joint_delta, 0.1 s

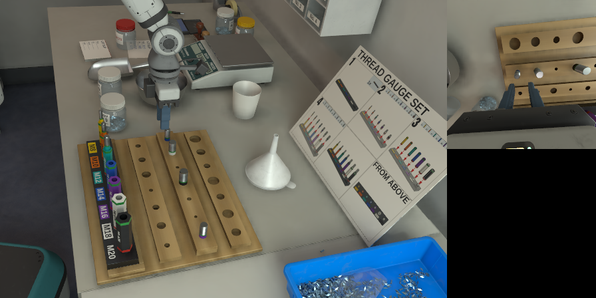R joints -18 42 105 0 34 -3, 561 164 101, -1 0 -100, 37 -93 0, 28. Torso joints 518. Base. Camera 694 -756 782, 2 77 -63, 99 6 10

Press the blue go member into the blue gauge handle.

R490524474503498507500 B500500500
